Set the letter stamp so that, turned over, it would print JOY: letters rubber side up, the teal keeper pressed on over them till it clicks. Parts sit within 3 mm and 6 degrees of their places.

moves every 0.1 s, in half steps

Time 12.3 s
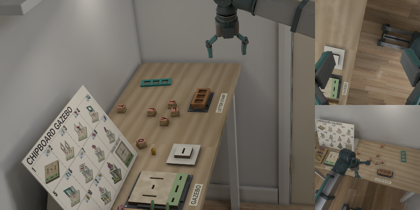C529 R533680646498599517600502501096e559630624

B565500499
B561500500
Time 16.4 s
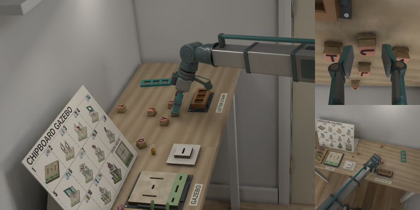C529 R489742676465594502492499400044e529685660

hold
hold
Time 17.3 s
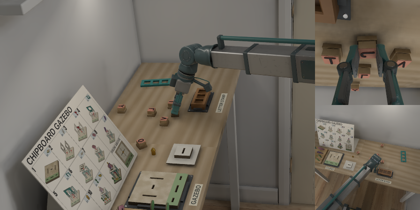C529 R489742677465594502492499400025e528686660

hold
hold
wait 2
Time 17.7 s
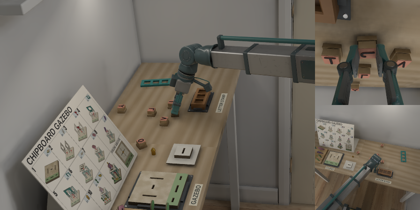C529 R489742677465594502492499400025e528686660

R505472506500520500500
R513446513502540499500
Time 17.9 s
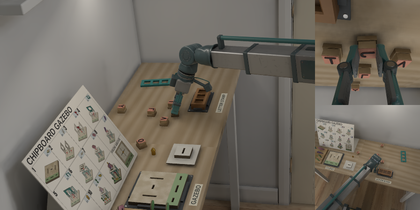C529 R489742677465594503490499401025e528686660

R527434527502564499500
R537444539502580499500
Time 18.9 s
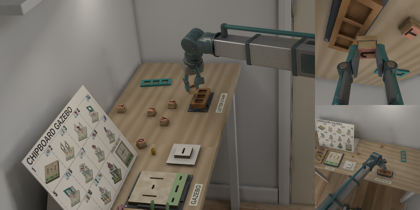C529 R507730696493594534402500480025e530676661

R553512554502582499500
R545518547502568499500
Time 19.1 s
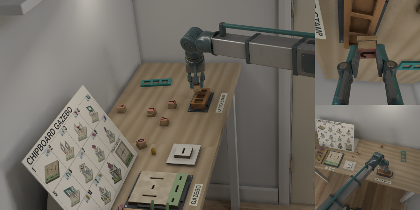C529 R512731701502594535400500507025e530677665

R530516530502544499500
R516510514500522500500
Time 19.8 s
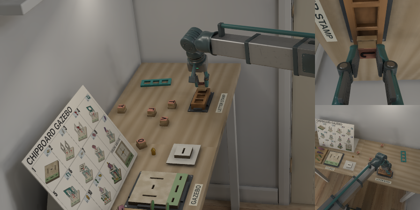C529 R516733705509593534403500526025e529678669

R498508501498500501500
R498512501
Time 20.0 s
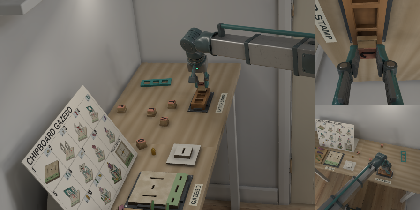C529 R516734705509594534403500526025e529679669

R500514500
R500514500
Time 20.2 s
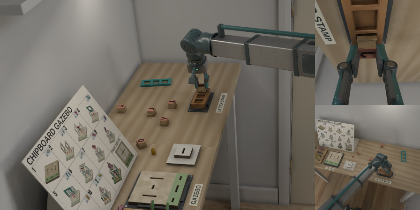C529 R516735705509594533403500526025e529680670

R500514500
R500514500
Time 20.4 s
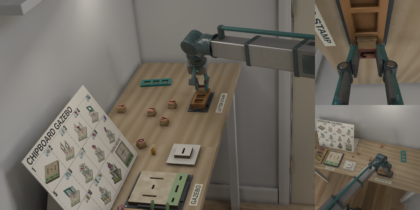C529 R516737705509594533403500526025e529681670

R500514500
R500510500
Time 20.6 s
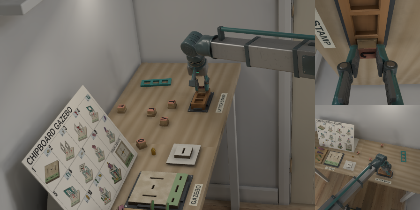C529 R516738705509594534403500526025e529682670

hold
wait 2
R500502500500500500513
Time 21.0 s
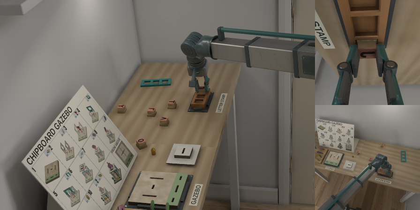C529 R516738705509594534403500526025e529682670

hold
hold
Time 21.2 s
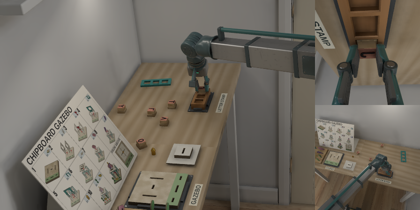C529 R516738705509594534403500526027e529682670

hold
hold
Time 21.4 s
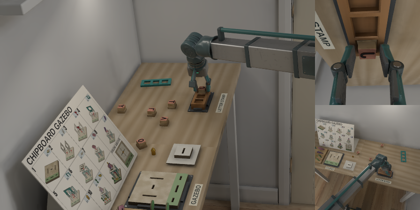C529 R516738705509594534403500526038e529683670

hold
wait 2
R497468499
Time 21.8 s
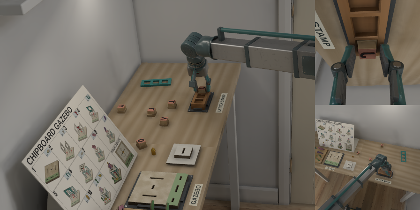C529 R516738705509594534403500526038e529683670

R487440497500496500506
R446432491500474500500
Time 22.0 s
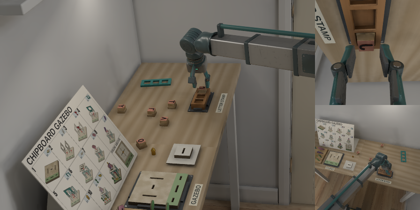C529 R515732705509594534403500524038e529679669

R403450484500450500500
R364474478501426502500
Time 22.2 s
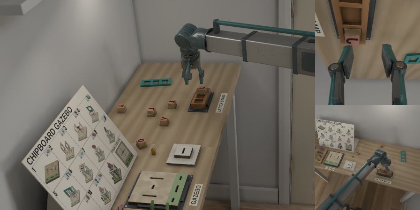C529 R506728703503594535400500508044e525675668

R352490477501414502500
R356496475501408502500
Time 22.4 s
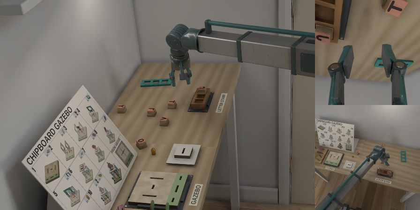C529 R493728701494594534402500482044e518673667

R361500477501406502500
R366500477501404502500
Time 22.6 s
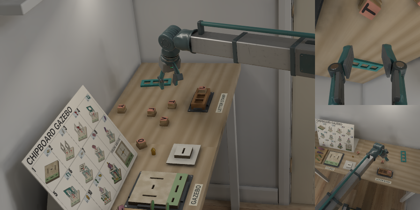C529 R481727699484594531410500456044e512673666

R366500477501404502500
R365502475501404502500
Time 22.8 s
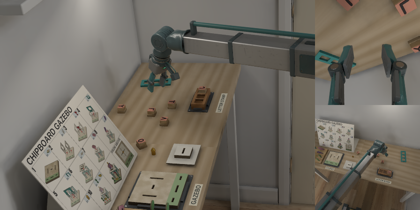C529 R470727697476593526426499433044e506674668

R361504477501406502500
R363514476501412502500
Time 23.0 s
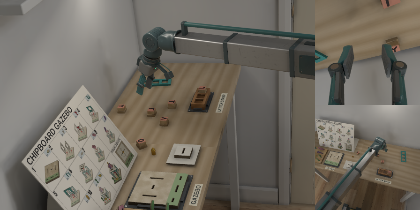C529 R458728695469593518447499415044e498674670

R371526479501422502500
R399540485501442502500
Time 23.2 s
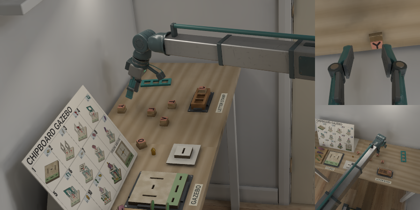C529 R447730693466593511468500405044e489675672

R430544494501460502500
R463534498
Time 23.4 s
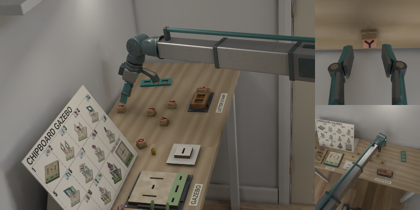C529 R441734693464593508478500402044e483679674

hold
hold
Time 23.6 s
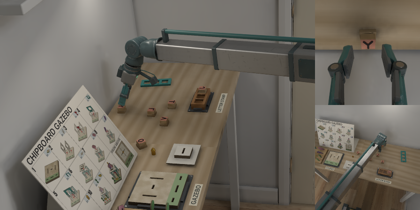C529 R440736693464593507480500402044e481681675

R500500500
R500500500500500500500
hold
R496508502
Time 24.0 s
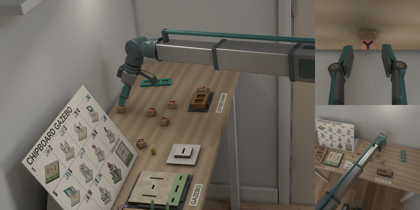C529 R440736693464593507480500402044e482681675

R490524503
R486536503
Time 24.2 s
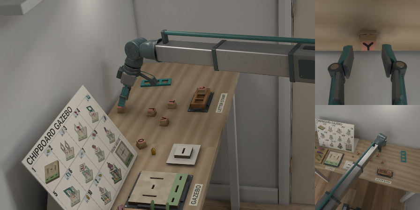C529 R439738693464593507480500402044e481682675

R483536502
R487526502
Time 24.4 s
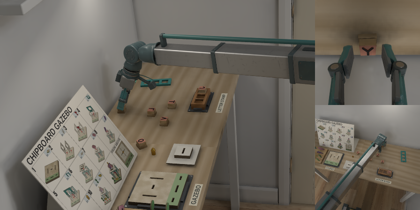C529 R438741693464593507480500402044e480685676

R492516502
hold
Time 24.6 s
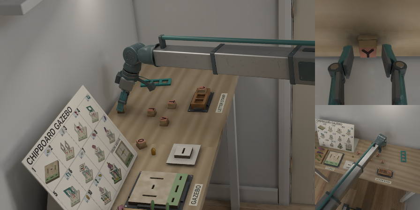C529 R437742693464593507480500402044e479687676

hold
R500502500
R500502500500500500472
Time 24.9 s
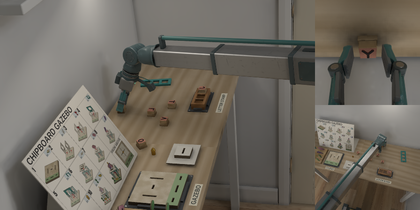C529 R437742693464593507480500402044e479687676

hold
R500500500
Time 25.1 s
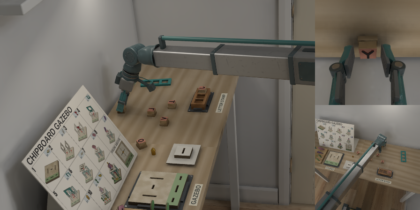C529 R437743693464593507480500402037e479687676

hold
hold
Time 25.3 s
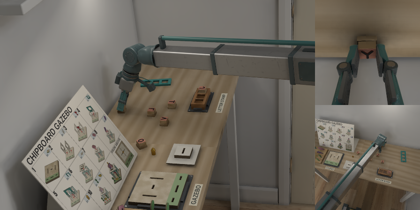C529 R437743693464593507480500402025e479687676

hold
hold
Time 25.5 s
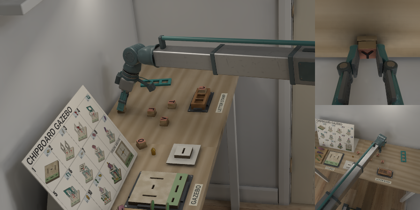C529 R437743693464593507480500402025e479687676

hold
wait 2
R509470500500520500500
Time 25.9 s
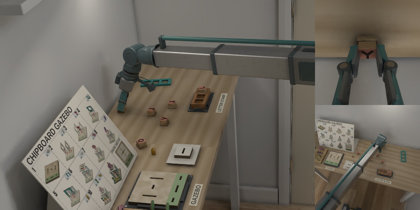C529 R437742693464593507480500402025e479687676

R520442499500540500500
R541428497500566500500
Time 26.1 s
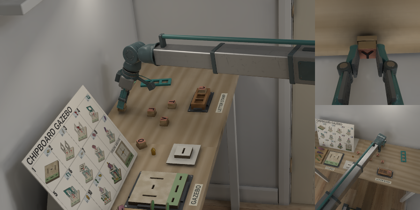C529 R438739693465593510471500404025e479684674

R561438497502582499500
R575460498502592499500
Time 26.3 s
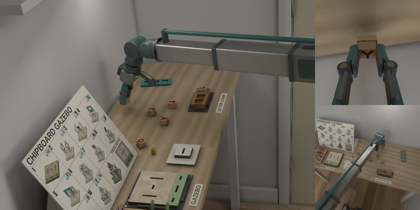C529 R443733693468593518450500413025e482679670

R581476498502596499500
R581488496501598502500
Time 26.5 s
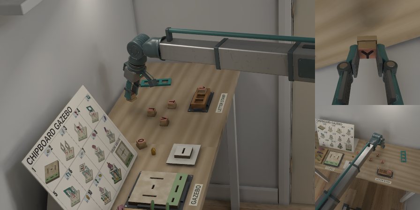C529 R450730693475593526428500430025e485676665

R578494495501598502500
R574498497500598500500
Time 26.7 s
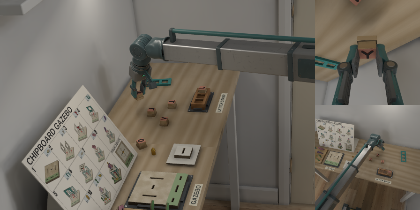C529 R457730692483593533411500454025e488676661

R574500497500598500500
R572500496500598500500
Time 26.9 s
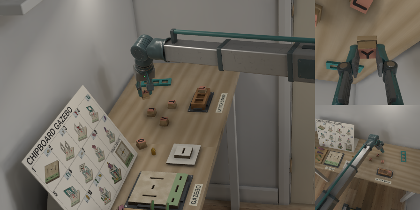C529 R463730692493593536402500481025e488676659

R572500493500598500500
R571500494500598500500
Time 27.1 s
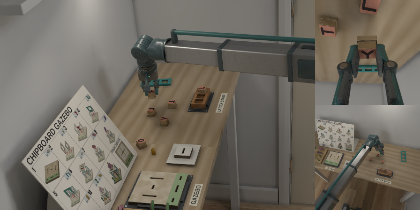C529 R469730692503593537400500509025e489676658

R571500494500598500500
R572500496499598498500
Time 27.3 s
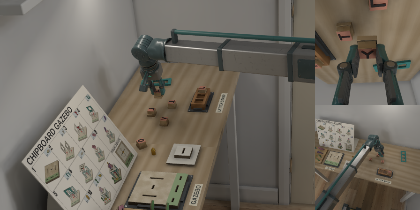C529 R475730691513593534407500537025e489676659

R572500493499596498500
R574500492500596500500
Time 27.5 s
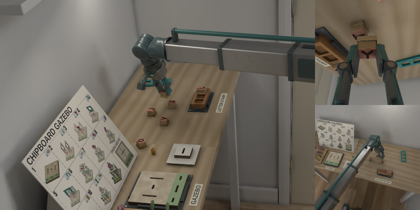C529 R482730691523593529422500562025e490676662

R575500490500596500500
R578500490500598500500
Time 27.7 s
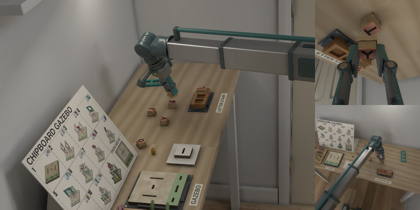C529 R488730690530593521442500581025e492676664

R581502491500598500500
R585504491500598500500
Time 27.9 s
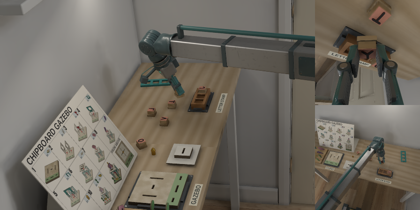C529 R495730689535593512468500595025e496676669

R587510490499594498500
R578518490499582498500
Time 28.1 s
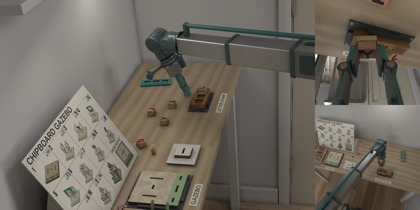C529 R502730688537593502496500600025e501676673

R565526492499566498500
R539522494500542500500
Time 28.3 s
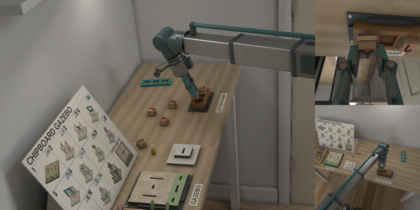C529 R508732688537593493517500598025e507678676

hold
hold
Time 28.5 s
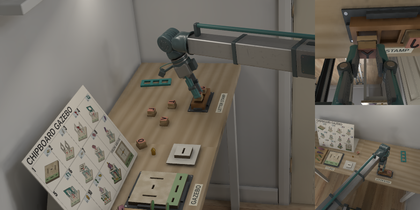C529 R511734687536593490526500597025e510679677

R500502500
hold
hold
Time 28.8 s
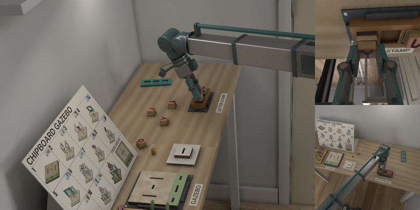C529 R511734687536593490526500597025e510680677

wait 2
R498504501
R498508501500498500500
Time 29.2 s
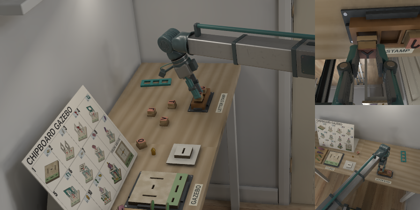C529 R511734687536593490526500597025e510680677

R498512501
R498514501
